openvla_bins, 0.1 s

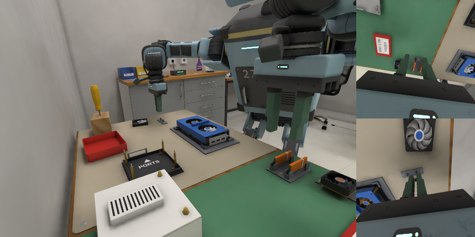R -89 -45 817, 6 95 32, -45 -26 85, 8. L 186 17 312, 6 95 32, -45 -26 85, 33. Base. Camera 274, -6 -95 -32

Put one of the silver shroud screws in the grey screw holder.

128 133 130 128 128 128 0 128 128 128 128 128 128 77 128 128 128
